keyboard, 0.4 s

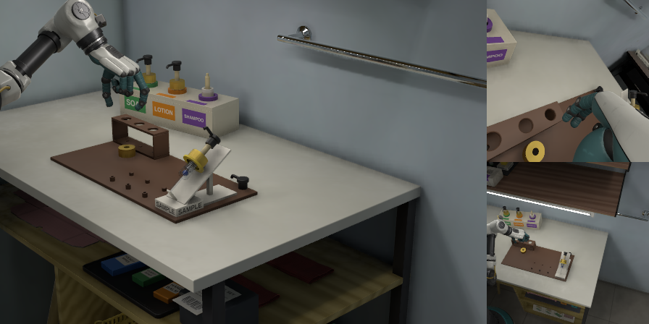R -273 531 1802, -1 100 0, 97 1 -23, 57, tips 15 11 124, 24 83 126, 6 83 125, -10 40 66, -21 39 59. Base. Camera 1469, 0 35 94, 100 0 0

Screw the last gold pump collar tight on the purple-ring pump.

> f30 e15
